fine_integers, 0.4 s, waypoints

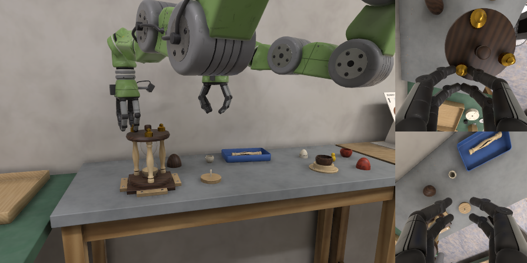R 592 -175 227, 0 1 -100, -82 -58 0, 32, tips 19 -24 146, 18 24 146, -18 24 146, -18 -23 146. L 651 135 188, 0 0 -100, -99 16 0, 18, tips 18 17 147, 18 -17 147, -18 -7 143, -18 6 143. Base. Camera -131 440 334, 79 -58 -20, -60 -80 -1
59188,-17456,22734,-27842,14405,46,3217,1853,-2387,14630,1842,2430,14604,-1842,2354,14641,-1842,-2337,14630,65135,13535,18813,-20360,23916,34,1780,1806,1719,14674,1842,-1661,14677,-1842,-689,14274,-1842,588,14289,0,0,0

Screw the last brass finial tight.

59227,-17465,22720,-27842,14404,56,3232,1853,-2460,14639,1842,2423,14603,-1842,2300,14631,-1842,-2346,14625,66460,12573,18752,-7017,30647,54,286,1802,617,14294,1842,-114,14128,-1842,-259,14108,-1842,161,14120,-1,2,-1
